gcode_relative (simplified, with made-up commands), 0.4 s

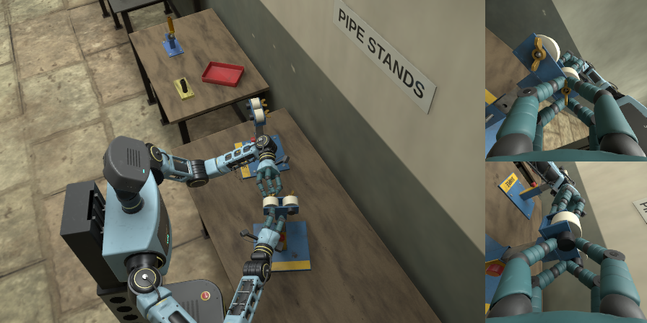R 486 0 1055, 42 90 -11, 33 -4 94, 21, tips 19 -19 130, 19 19 131, -19 5 126, -19 -5 126. L 484 94 1060, -10 -100 0, -56 5 83, 0, tips 19 6 130, 19 -7 131, -19 -6 130, -19 7 130. Base. Camera 375 -831 2375, 2 64 -77, 99 -13 -8

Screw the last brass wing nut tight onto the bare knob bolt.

T1 G91 G1 X-8.0 Y-0.2 Z-7.5 A5.6 B41.6 C2.1 S6.9
T2 G91 G1 X-1.0 Y-0.2 Z-0.1 A-3.7 B-34.5 C0.7 S0.0
